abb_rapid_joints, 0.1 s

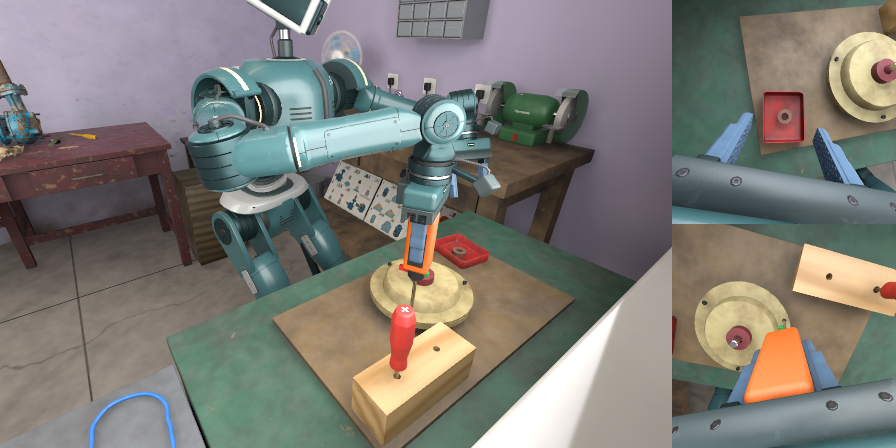R joints 89 40 -80 84 -92 99 34, 528 -224 958, 1 0 -100, 16 -99 0, 42. L joints 68 40 -61 109 -112 84 23, 502 114 939, 35 -28 -89, -63 -78 -1, 72. Torso joints 340. Base. Camera 709 -710 1272, -52 71 -48, 80 59 1
T_ROB_R: MoveAbsJ [89.4,40.3,-80.0,84.1,-91.8,99.0,34.5], vmax, fine, tool0;
T_ROB_R: g_MoveTo 41.9;
T_ROB_L: MoveAbsJ [68.2,40.3,-61.1,109.5,-112.3,84.4,23.1], vmax, fine, tool0;
T_ROB_L: g_MoveTo 71.9;
Set_torso [340.2];
Set_base [0.0,0.0,0.0];

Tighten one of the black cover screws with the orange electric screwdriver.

T_ROB_R: MoveAbsJ [88.5,40.5,-80.2,83.9,-91.9,98.1,34.1], vmax, fine, tool0;
T_ROB_R: g_MoveTo 31.9;
T_ROB_L: MoveAbsJ [68.3,40.1,-61.2,109.2,-112.3,84.4,23.0], vmax, fine, tool0;
Set_base [-0.1,0.0,0.0];
